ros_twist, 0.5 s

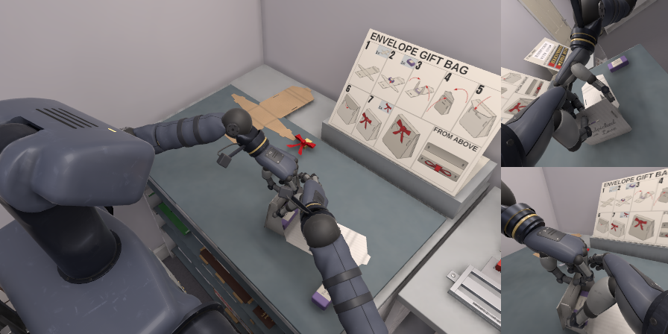R 495 30 919, 1 72 -70, 98 13 15, 96, tips 15 -15 121, 21 110 122, 4 110 123, -12 110 120, -28 108 100. L 495 48 913, 3 -12 -99, -24 96 -12, 0, tips 17 -37 106, 20 -50 107, 6 -45 63, -10 -43 56, -22 -41 51. Base. Camera 32 -340 1652, 47 51 -72, 68 -73 -7

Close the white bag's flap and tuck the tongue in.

right_twist: {linear: {x: 0.012, y: -0.071, z: 0.050}, angular: {x: -0.03, y: 0.10, z: 0.09}}
right_gripper: {position: 0.095}
right_thumb: {thumb_x: 0.000, thumb_y: 0.018, thumb_z: 0.008}
right_index: {index_x: 0.000, index_y: -0.021, index_z: 0.008}
right_middle: {middle_x: 0.000, middle_y: -0.022, middle_z: 0.004}
right_ring: {ring_x: 0.000, ring_y: -0.024, ring_z: 0.004}
right_little: {little_x: 0.002, little_y: -0.020, little_z: 0.012}
left_twist: {linear: {x: 0.000, y: 0.000, z: 0.000}, angular: {x: 0.00, y: 0.00, z: 0.00}}
left_gripper: {position: 0.000}
left_thumb: {thumb_x: 0.000, thumb_y: 0.000, thumb_z: 0.000}
left_index: {index_x: 0.000, index_y: 0.000, index_z: 0.000}
left_middle: {middle_x: 0.000, middle_y: 0.000, middle_z: 0.000}
left_ring: {ring_x: 0.000, ring_y: 0.000, ring_z: 0.000}
left_little: {little_x: 0.000, little_y: 0.000, little_z: 0.000}
cmd_vel: {linear: {x: 0.000, y: 0.000}, angular: {z: 0.000}}
